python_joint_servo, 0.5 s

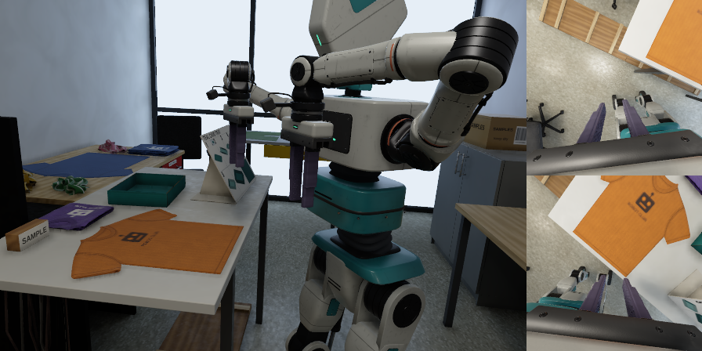R joints 123 58 -95 130 -62 96 73, 308 -215 243, 1 0 -100, 0 -100 0, 40. L joints 136 45 -110 128 -56 83 75, 308 162 242, 0 0 -100, 0 -100 0, 40. Torso joints 397. Base. Camera 720 822 480, -42 -87 -24, -90 43 4
right.servo_j([2.146, 1.016, -1.654, 2.273, -1.081, 1.680, 1.272])
right.gripper.move(0.040)
left.servo_j([2.379, 0.788, -1.917, 2.232, -0.974, 1.451, 1.308])
left.gripper.move(0.040)
torso.move(0.397)
base.move(0.000, 0.000, 0.000)

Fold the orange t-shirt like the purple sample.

right.servo_j([2.145, 1.016, -1.654, 2.272, -1.082, 1.680, 1.271])
left.servo_j([2.378, 0.787, -1.917, 2.230, -0.974, 1.451, 1.307])
base.move(0.013, 0.000, -0.044)
